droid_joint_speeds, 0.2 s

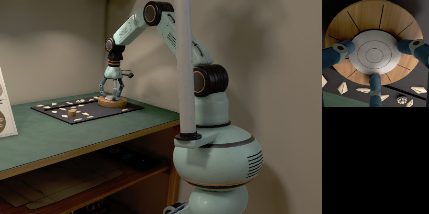R joints 9 37 78 2 54 -97, 561 -94 55, 1 0 -100, 6 100 0, 65, tips 0 -40 147, 36 21 147, -34 20 147. Torso joints 190. Base. Camera -804 1252 518, 60 -76 -25, -77 -63 9

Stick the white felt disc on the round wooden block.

[0.00, 0.00, 0.00, 0.00, 0.00, 0.00, 0.49, 0.000, -0.014, 0.000, 0.006, 0.001, -0.002, -0.015, 0.010, 0.005, 0.000, 0.000, 0.000, 0.00]
